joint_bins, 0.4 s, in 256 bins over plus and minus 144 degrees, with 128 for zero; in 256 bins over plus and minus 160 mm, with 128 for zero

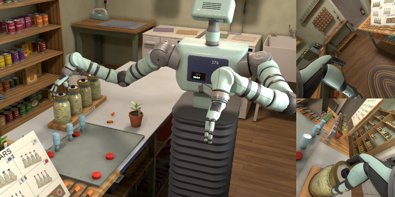R joints -13 46 70 81 83 -102 4, 164 -756 182, -1 0 -100, 86 -51 -1, 68, tips 13 1 106, 18 80 106, 4 81 105. L joints 71 39 -41 98 85 -118 96, 554 109 322, 0 0 -100, -100 0 0, 81, tips 13 10 103, 18 -89 104, 3 -90 105. Torso joints 312. Base. Camera 1640 262 901, -87 -31 -39, -34 94 2

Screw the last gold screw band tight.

133 123 123 139 102 123 170 163 129 132 128 128 125 128 128 125 128 128 128 128 128 128 128 128 255 128 128 128 128 128 128 128 128 128 129 128 128 128
